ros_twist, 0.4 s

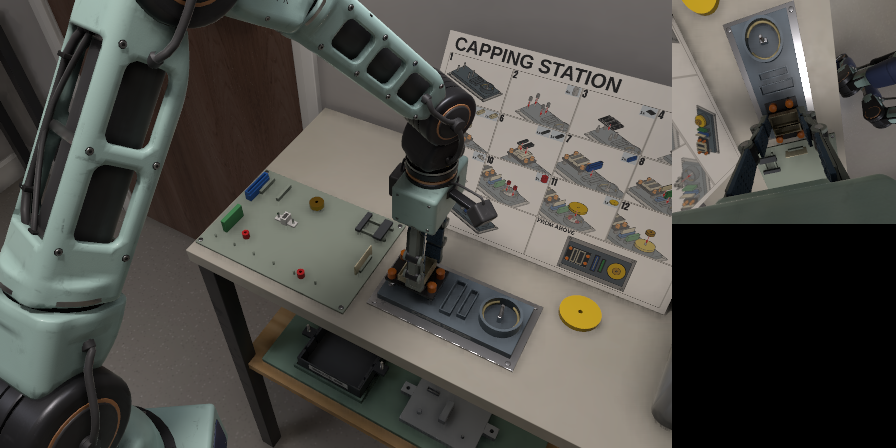R 348 -365 65, 0 0 -100, -82 57 0, 47. Base. Camera -205 -255 775, 67 1 -74, -5 -100 -6

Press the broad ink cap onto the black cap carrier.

twist: {linear: {x: 0.001, y: 0.000, z: -0.012}, angular: {x: 0.00, y: 0.00, z: 0.00}}
gripper: {position: 0.037}
cmd_vel: {linear: {x: 0.000, y: 0.000}, angular: {z: 0.000}}
